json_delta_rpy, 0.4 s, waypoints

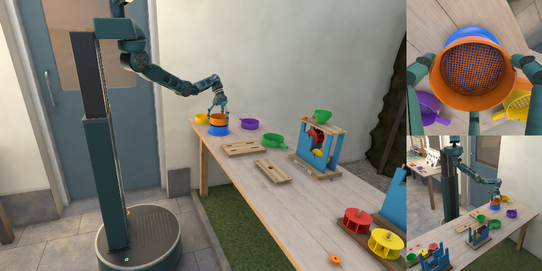R 596 203 111, -2 3 -100, -38 92 4, 124, tips 0 -72 154, 60 35 153, -60 35 153. Base. Camera 45 -1207 632, 27 88 -40, 96 -29 1

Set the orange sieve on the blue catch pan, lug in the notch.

{"arm": {"position": {"x": 0.2, "y": 1.5, "z": -6.3}, "rotation": {"roll": 0.0, "pitch": -0.1, "yaw": 0.0}, "grip": 0.74, "thumb": {"thumb_x": 0.0, "thumb_y": 15.3, "thumb_z": 1.5}, "index": {"index_x": -13.0, "index_y": -18.0, "index_z": 1.0}, "middle": {"middle_x": 15.0, "middle_y": -19.0, "middle_z": 1.0}}, "base": {"forward": -0.1, "left": 0.0, "turn_left": 0.0}}
